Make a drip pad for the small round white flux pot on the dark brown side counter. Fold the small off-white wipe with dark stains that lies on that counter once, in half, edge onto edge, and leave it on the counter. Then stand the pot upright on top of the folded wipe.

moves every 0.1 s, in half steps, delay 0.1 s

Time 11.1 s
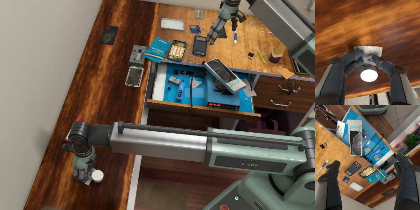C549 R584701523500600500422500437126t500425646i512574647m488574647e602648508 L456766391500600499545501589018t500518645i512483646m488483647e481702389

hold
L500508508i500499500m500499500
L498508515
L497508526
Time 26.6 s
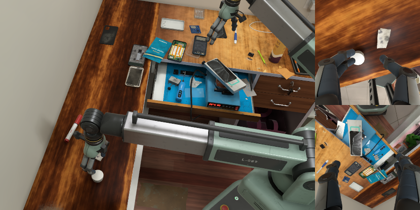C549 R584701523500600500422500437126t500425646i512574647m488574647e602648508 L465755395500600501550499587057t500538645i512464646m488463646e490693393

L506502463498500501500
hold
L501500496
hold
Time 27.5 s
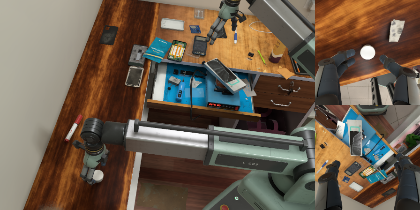C549 R584701523500600500422500437126t500425646i512574647m488574647e602648508 L466757388500600500550500587056t500537645i512464647m488463646e492696386

L499548504t500494499i500505499m500505499
L501534504t500501500i500501500m500501500
L501518502t500501500
L501506502
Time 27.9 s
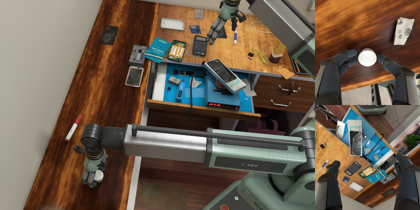C549 R584701523500600500422500437126t500425646i512574647m488574647e602648508 L466764388501600500549500587049t500533645i512468646m488467646e491701386

hold
hold
Lt500494500i500506500m500506500
Lt500488500i500512500m500512500
Lt500488500i500512500m500512500
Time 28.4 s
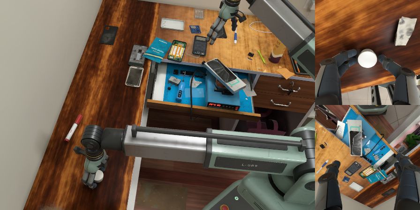C549 R584701523500600500422500437126t500425646i512574647m488574647e602648508 L466765388500600500549500587045t500532645i512470647m488469646e491701386

Lt500499500i500501500m500501500
Lt500497499i500502499m500501499
Lt500492497i500505498m500504498
L501496504t500489497i500507498m500507498
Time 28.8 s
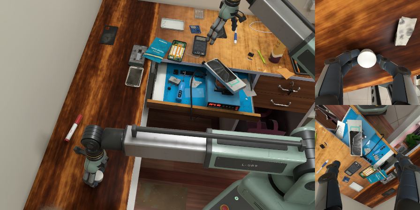C549 R584701523500600500422500437126t500425646i512574647m488574647e602648508 L466765388500600500549500587035t500526645i512475646m488474646e491701386

L499482511t500491497
L498464521t500491497i500508498m500508498
L493452550i500509498
L488452576t500492498
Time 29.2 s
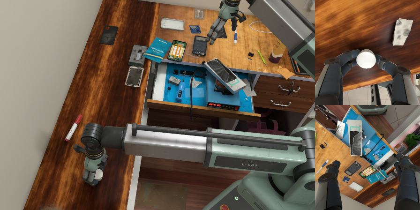C549 R584701523500600500422500437126t500425646i512574647m488574647e602648508 L466763389500600500549500587031t500523644i512476646m488475646e491699387

L485472600
L485494606
L487514591501502502500
L490524567
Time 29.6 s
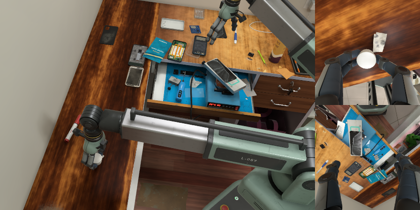C549 R584701523500600500422500437126t500425646i512574647m488574647e602648508 L464757405500600500549500587031t500524645i512476646m488476646e488695402

L495520539
L497510520500500500500
L500504508
hold
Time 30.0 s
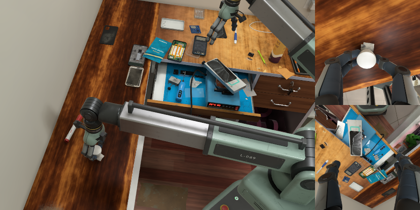C549 R584701523500600500422500437126t500425646i512574647m488574647e602648508 L463760411500600500550500587031t500524645i512476646m488476646e487698406

hold
hold
L501508502
L499516502
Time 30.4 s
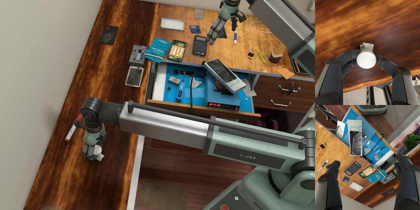C549 R584701523500600500422500437126t500425646i512574647m488574647e602648508 L463761412500600500550500587031t500524645i512476646m488476646e487698406

L499522502
L499524502
L501520502
L501516502
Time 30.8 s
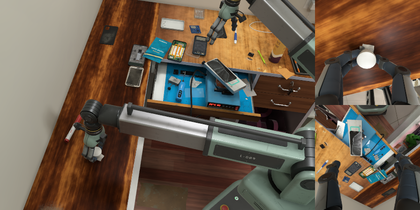C549 R584701523500600500422500437126t500425646i512574647m488574647e602648508 L463764412500600500550500587030t500524645i512477646m488476646e487701406

hold
hold
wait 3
Lt500495499i500504499m500504500
Lt500501500i500501500m500501500
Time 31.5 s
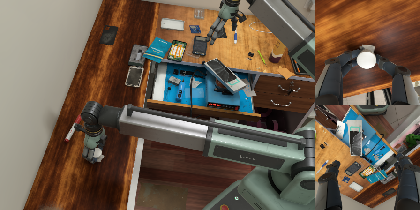C549 R584701523500600500422500437126t500425646i512574647m488574647e602648508 L463765412500600500550500587030t500524645i512477646m488476645e487702406

Lt500502500i500498500m500498500
Lt500504500i500496500m500496500
Lt500511500i500488500m500488500
Lm500490500
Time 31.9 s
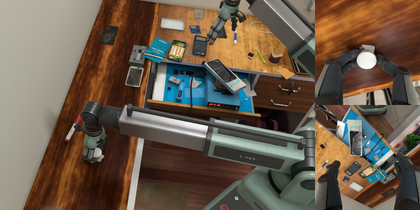C549 R584701523500600500422500437126t500425646i512574647m488574647e602648508 L463766412500600500550500587037t500527645i512474646m488473646e487702406

hold
Lm500497501
Lt500501501
hold
L501490502
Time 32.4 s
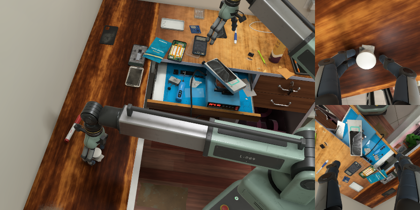C549 R584701523500600500422500437126t500425646i512574647m488574647e602648508 L463766412500600500550500587055t500537645i512464646m488464647e487702406

L501472502
L501444502
L501412504
L511390509
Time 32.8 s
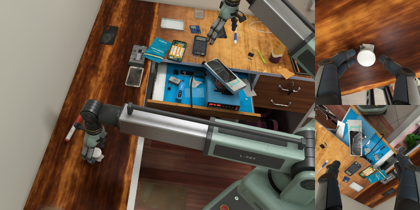C549 R584701523500600500422500437126t500425646i512574647m488574647e602648508 L463760411500600500550500587055t500537646i512464646m488464647e487696406

L524382518
L533392522
L534412524
L526442518
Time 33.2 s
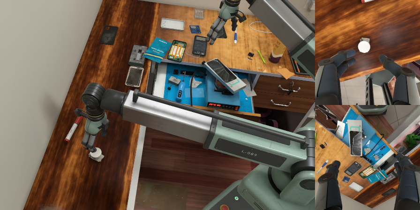C549 R584701523500600500422500437126t500425646i512574647m488574647e602648508 L466741414500600500549500587055t500537646i512464646m488464647e491680408

L514470513
L506488507
hold
hold
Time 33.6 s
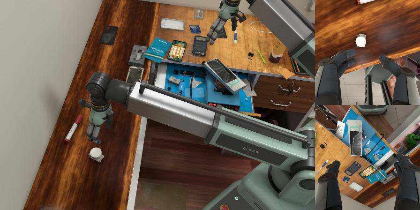C549 R584701523500600500422500437126t500425646i512574647m488574647e602648508 L469736415500600500550500587055t500537646i512464646m488464647e493677409

hold
hold
hold
hold
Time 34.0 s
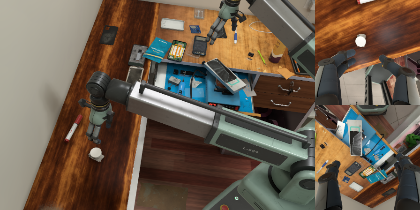C549 R584701523500600500422500437126t500425646i512574647m488574647e602648508 L469736415500600500550500587055t500537646i512464646m488464647e493677409

hold
hold
hold
hold
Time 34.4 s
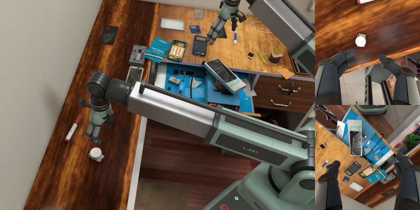C549 R584701523500600500422500437126t500425646i512574647m488574647e602648508 L469736415500600500550500587055t500537646i512464646m488464647e493677409

done
